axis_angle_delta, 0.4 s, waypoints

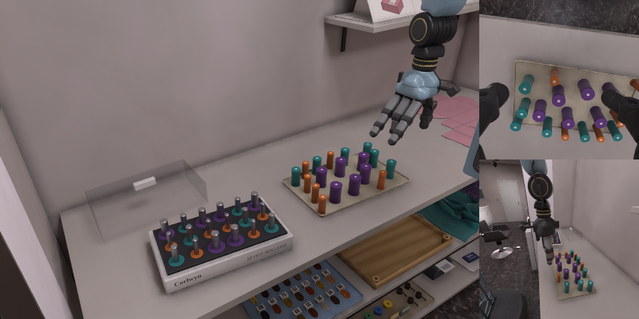R 548 -235 251, 0 3 -100, -3 100 3, 107, tips 0 -70 176, 30 123 159, 0 60 178, -30 123 159. Camera -17 663 750, 74 -43 -52, -53 -85 -5

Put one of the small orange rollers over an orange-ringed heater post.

position: 4.8 7.9 -4.0; rotation: -0.66 0.00 -0.75 2.4; gripper: 7.7; thumb: 0.0 1.3 0.0; index: 0.0 0.2 -0.2; middle: 0.0 -1.8 0.0; ring: 0.0 0.2 -0.2
